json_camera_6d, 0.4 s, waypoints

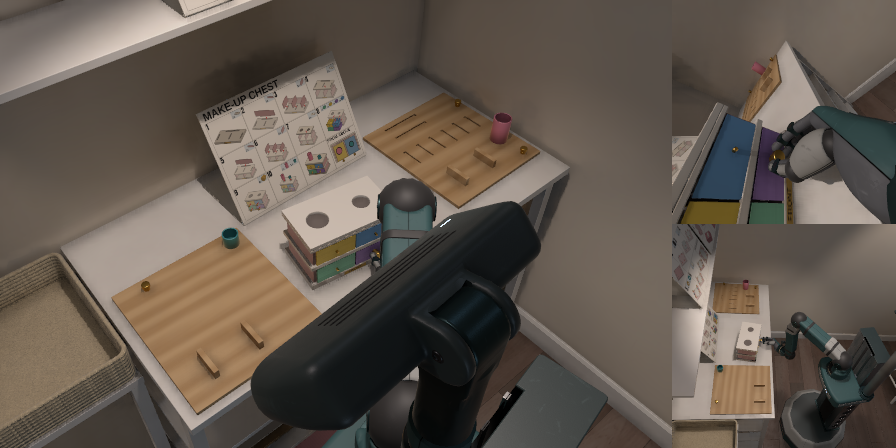R 101 76 1522, -52 -62 59, 78 -5 63, 11, tips 15 32 124, 24 58 126, 6 59 125. Base. Camera 1980, 0 -69 -73
{"arm": {"position": [0.101, 0.076, 1.522], "rotation": [0.357, -0.784, -0.508, 0.776, -0.055, 0.629], "gripper": 0.011, "thumb": [0.015, 0.032, 0.124], "index": [0.024, 0.058, 0.126], "middle": [0.006, 0.059, 0.125]}, "base": [0.000, 0.000, 0.000]}

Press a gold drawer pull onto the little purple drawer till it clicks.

{"arm": {"position": [0.098, 0.072, 1.525], "rotation": [0.358, -0.785, -0.506, 0.774, -0.054, 0.631], "gripper": 0.000, "thumb": [0.017, 0.048, 0.119], "index": [0.023, 0.050, 0.123], "middle": [0.006, 0.052, 0.122]}, "base": [0.000, 0.000, -0.001]}
